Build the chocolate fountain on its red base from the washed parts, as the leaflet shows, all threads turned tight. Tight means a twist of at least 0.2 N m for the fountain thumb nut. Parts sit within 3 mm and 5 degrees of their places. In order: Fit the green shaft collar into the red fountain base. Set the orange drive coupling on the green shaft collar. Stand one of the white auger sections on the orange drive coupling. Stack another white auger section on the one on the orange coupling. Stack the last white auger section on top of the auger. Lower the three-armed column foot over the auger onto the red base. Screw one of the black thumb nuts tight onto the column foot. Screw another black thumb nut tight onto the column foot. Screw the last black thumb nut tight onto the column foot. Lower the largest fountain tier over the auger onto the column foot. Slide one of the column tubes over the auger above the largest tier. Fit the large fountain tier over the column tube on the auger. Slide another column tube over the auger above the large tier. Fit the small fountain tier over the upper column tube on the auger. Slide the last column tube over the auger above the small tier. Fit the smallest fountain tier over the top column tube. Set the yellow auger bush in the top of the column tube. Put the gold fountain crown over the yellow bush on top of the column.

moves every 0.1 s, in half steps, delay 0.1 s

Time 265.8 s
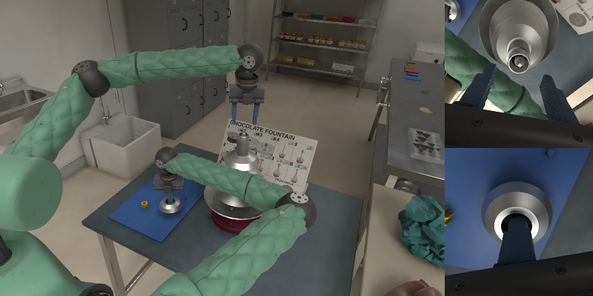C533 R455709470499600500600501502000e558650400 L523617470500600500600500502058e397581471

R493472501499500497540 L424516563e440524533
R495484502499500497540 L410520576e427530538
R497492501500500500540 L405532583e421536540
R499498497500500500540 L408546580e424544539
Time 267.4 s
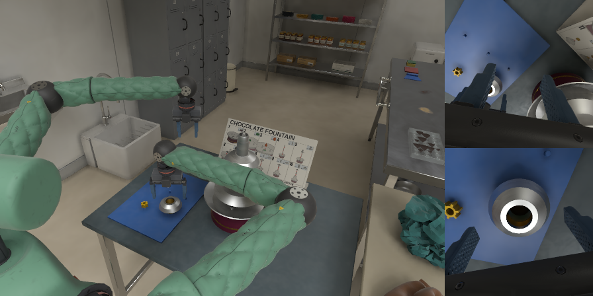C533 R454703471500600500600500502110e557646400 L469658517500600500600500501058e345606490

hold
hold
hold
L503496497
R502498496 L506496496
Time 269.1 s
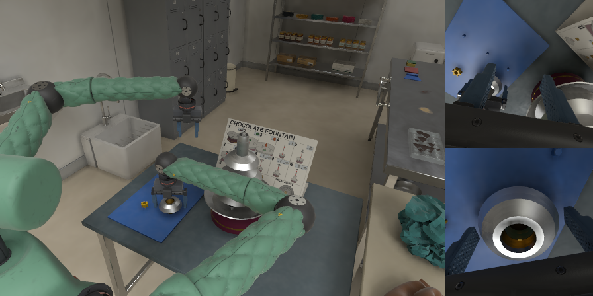C533 R454716471500600500600500502110e558653400 L470658517500600500600500502058e346606490

R501498498500500500460
R501498498500500500460
R501498498500500500460
R501498498502500501460
R501496498502500501490
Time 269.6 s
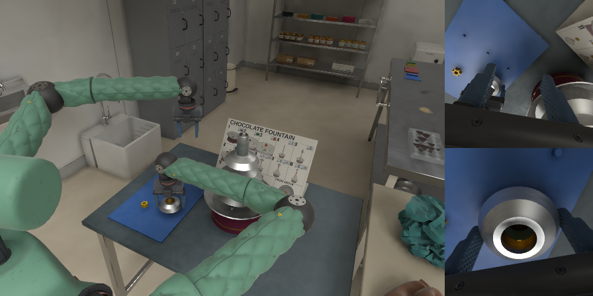C533 R454716471500600500600500502094e558654399 L470658517500600500600500502058e346606490

R501496498500500500490
R499496497500500500490
hold
hold
hold
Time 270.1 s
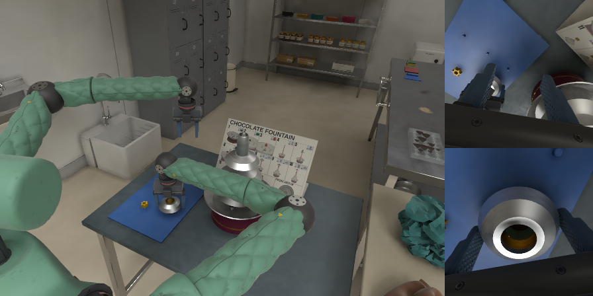C533 R454716471500600501600500502094e558654400 L470658517500600500600500502058e346606490

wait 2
R501482498
R502460496 L500498496500500500486
R505428493500504500500 L491504490
R510398491500508500500e506448496 L480516480
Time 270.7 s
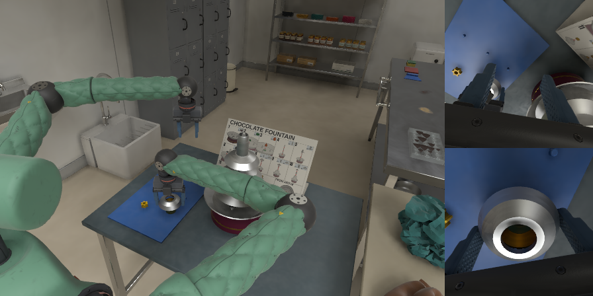C533 R454708470500600501600500501094e558649399 L469659516500600500600500501044e345606490

R517378486500512500500 L461536463500498500500
R527370477500516500500 L444554447
R536376472498518499500 L433568438499498502500e443538501
R547376473498518499500 L429572432e440536498
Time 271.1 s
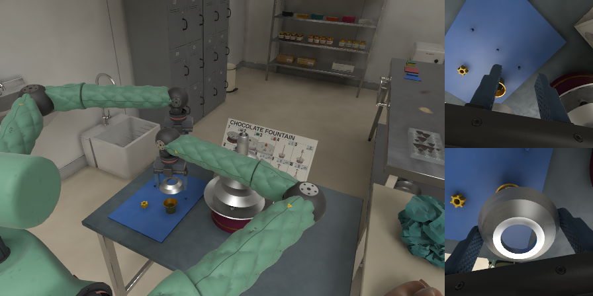C533 R460681466500600501599500489094e563635394 L458671506500600500600500503044e332611490

R554380471500520500500e528444456 L428574431500498500500e436538496
R563378471500522500500e531442450 L424576430500498500500e433540495
R568384473500522500500e529450449 L425576428499498502500e441542494
R575390478498522499500e526458450 L428578431e444544493
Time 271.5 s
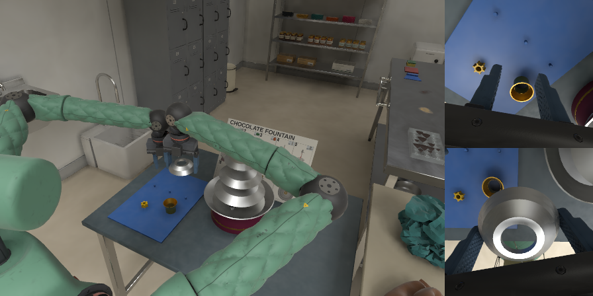C533 R473655461500600501596500474094e570621382 L441688491500600501600500504044e316618488

R583394484498522499500e524462449 L432580435499498502500e449542493
R586402488500520500500e522468451 L438574442e455540493
R595406493500520500500e521472452 L450566454e466538494
R602412501500520500500e516470454 L465556465498498499500e477534499
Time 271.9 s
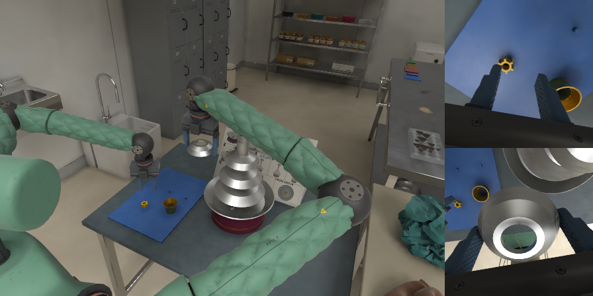C533 R492634458500600500591500458094e575612369 L428705479500600500600500505044e304626485

R609424515500520500500e508438447 L483542479
R611442527501518498500e498422449 L494524493500500500500
R601462533501514498500e491436466 L499510497
R587486536501510498500e492468488
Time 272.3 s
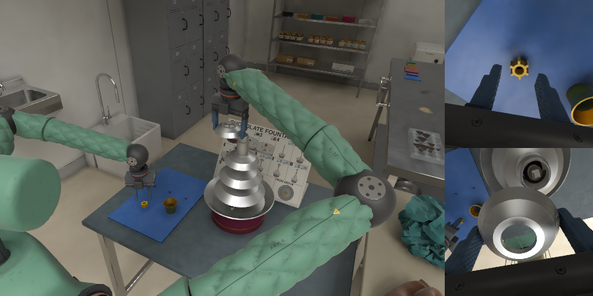C533 R516621464500600500584500446094e576597358 L425712476500600500600500506044e302629485

R554514526501506498500e499504506
R525534513e504520511
R505534502
R499524497
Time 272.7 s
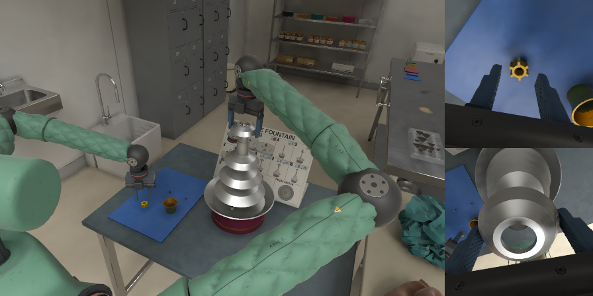C533 R524626468500600500583500444094e577599357 L425712476500600500600500506044e303629485

R497512497
hold
hold
hold
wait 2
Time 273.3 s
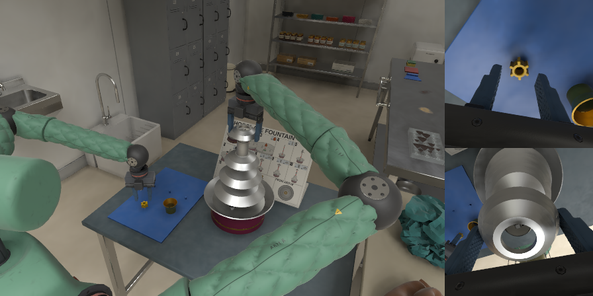C533 R524628468500600500583500444094e577599357 L425712476500600500600500506044e303629485

L498498499
hold
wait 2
R501500498
R500504500
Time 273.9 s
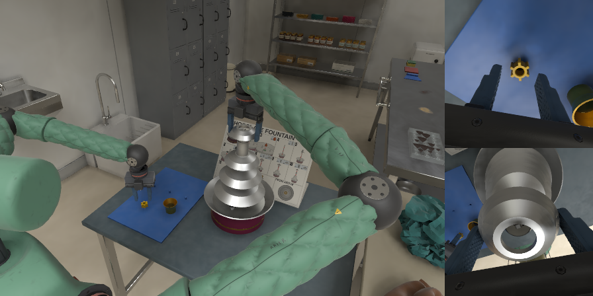C533 R523628468500600500583500444094e577600357 L425712476500600500600500506044e302629485

R500506500
R501506498
R501506498
R499506497
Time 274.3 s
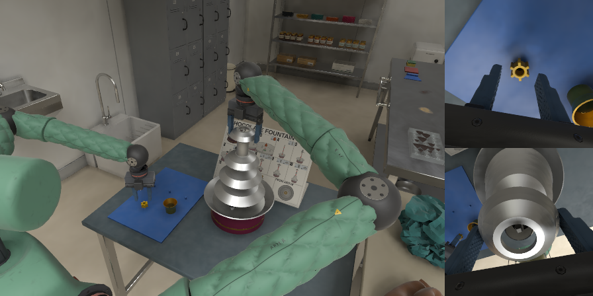C533 R524630469500600500583500444094e577601357 L425712476500600500600500506044e302629485

R500506496
R502506496
R501506498
R499506497
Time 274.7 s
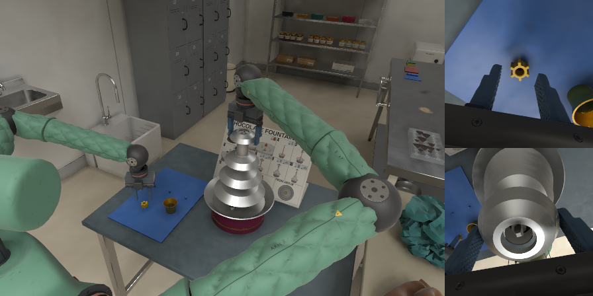C533 R524632469500600500583500444094e578602357 L425712476500600500600500506044e302629485

R499508497
R500508496
R500508496
R501506498
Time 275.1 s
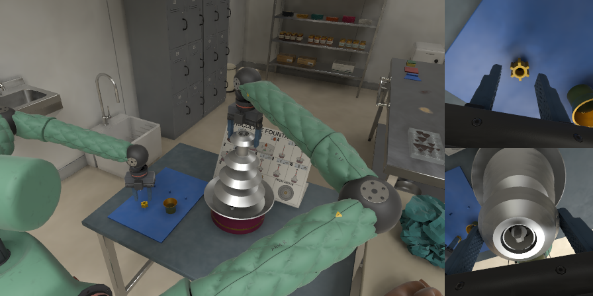C533 R524634469500600500583500444094e578603357 L425712476500600500600500506044e302629485

R501506498
R499506497
R499508497
R501508498
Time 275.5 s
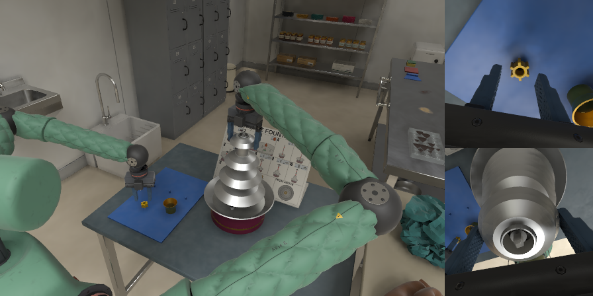C533 R524637469500600500583500444094e579604357 L425712476500600500600500506044e302629485

R501506498
R499502497
R499500497
hold
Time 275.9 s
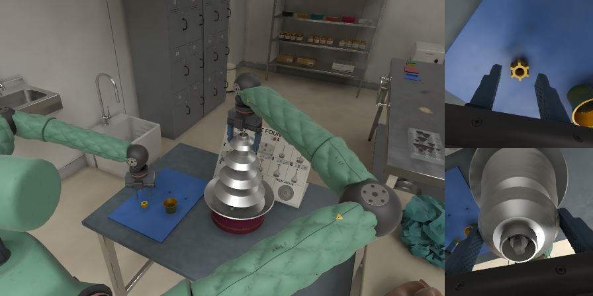C533 R524639469500600500583500444094e579605357 L425712476500600500600500506044e302629485

hold
R501498498500500500516
hold
hold
R500498496
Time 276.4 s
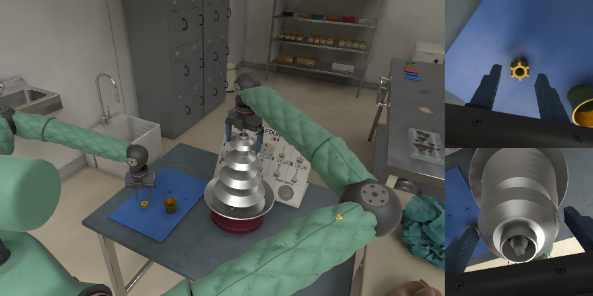C533 R524639469500600500583500444110e579605357 L425712476500600500600500506044e302629485

hold
hold
hold
R499480497e493494510 L502504496500490500500
R499462497e489484510 L502510495500476500500
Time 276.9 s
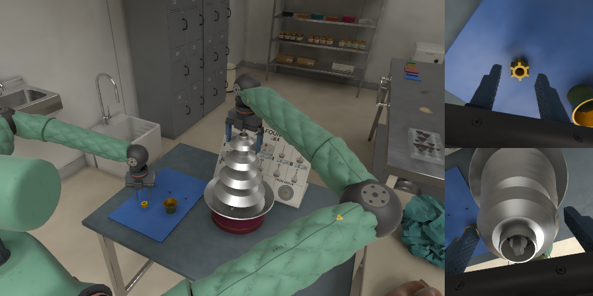C533 R524638468500600500583500444110e579604357 L425712476500600500600500507044e303630485

R499440497e486478511 L502516495502466501500
R500426496e486476511 L502522495502462501500
R504432482e493482501 L502520496500474500500
R510452463e504490482 L499514497500490500460
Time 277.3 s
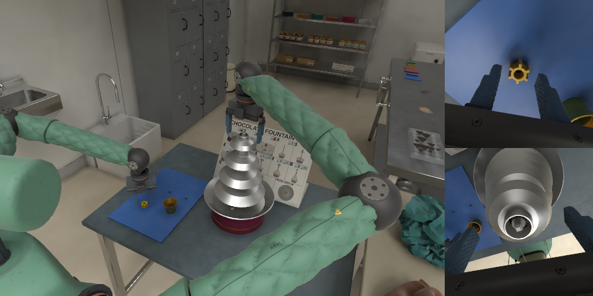C533 R524625468500600500583500444110e577598356 L426717475500600500595500531044e304632486

R529474430e522506449 L499506497500498500460
R548488401e538520418 L502500496500500500460
R567512392e544536404 L502498496500500500473
R577532398e541544402
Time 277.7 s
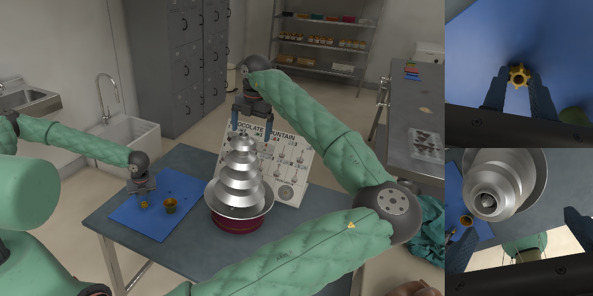C533 R531621451500600501583500444110e584601337 L426719475500600500594500533026e304632486

R586550413e536554407 L500498500
R591560426e532558411
R594570441e527560424
R594576449e521558433
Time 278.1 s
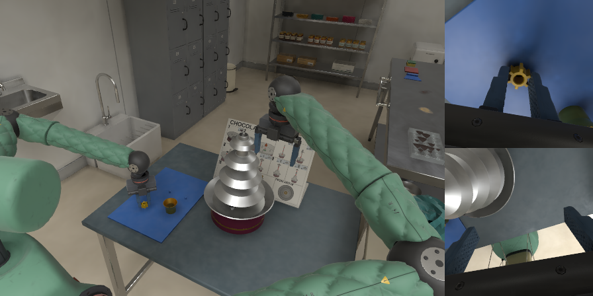C533 R551633434500600501583500444110e592613316 L426719475500600500594500533026e304632486

R591576461500500500500e515554445
R585576470e510546456
R572566479
R555550485
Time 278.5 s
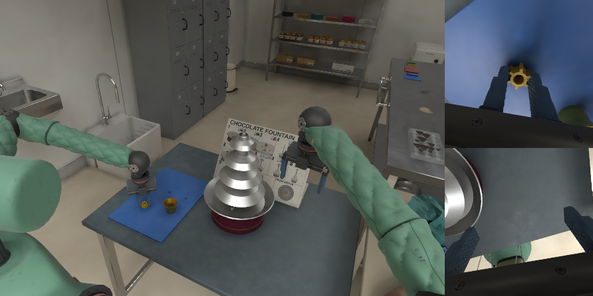C533 R571651426499600500583501444110e594623303 L426719475500600500594501533026e304632486

R540534489
R521518492
R509504495
hold
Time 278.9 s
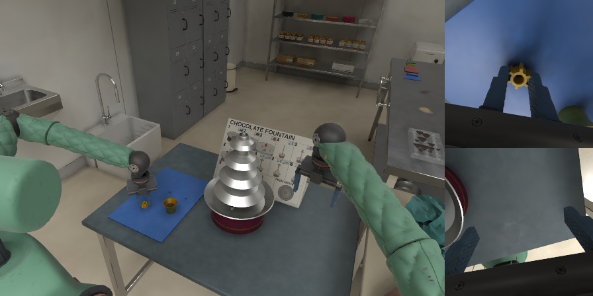C533 R579658424500600500583500444110e595626300 L426719475500600500594501533026e304632486

hold
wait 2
R496496498
R494496499 L496498500
R493494501
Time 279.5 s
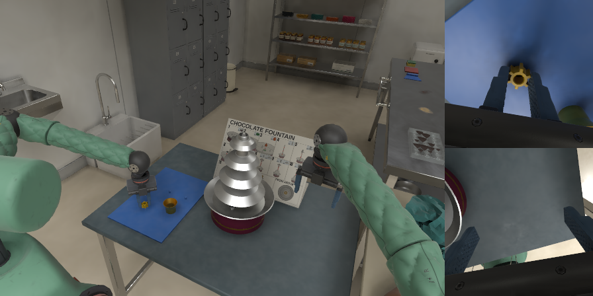C533 R579658424500600500583500444110e595626300 L426719475500600500594501533026e304632486

hold
hold
hold
L498482499
L501462498
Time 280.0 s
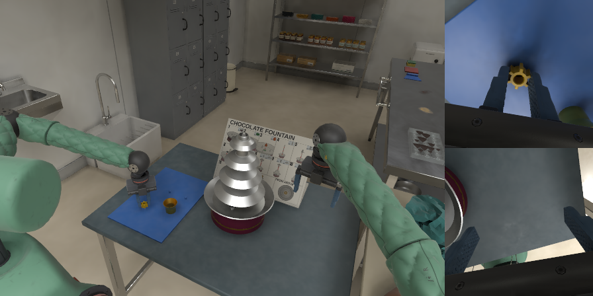C533 R579658424500600500583500444110e595626300 L426718475499600500594501533026e304632486

L505432498
L512406497e513460499
L526386496e528446501
L540380498e541444505
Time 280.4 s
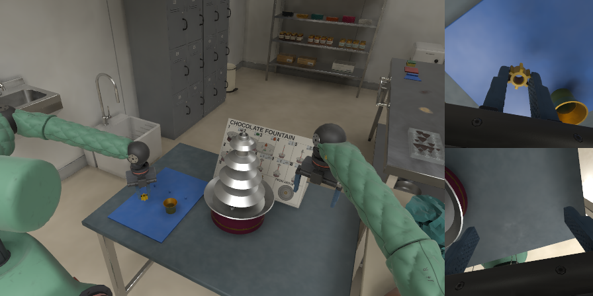C533 R579658424500600500583500444110e595626300 L427705475500600500594500533026e304626485

R498498499 L549382497e554446506
L557384494e562446508
L566384494e573448508
L572390495500498500500e580448507
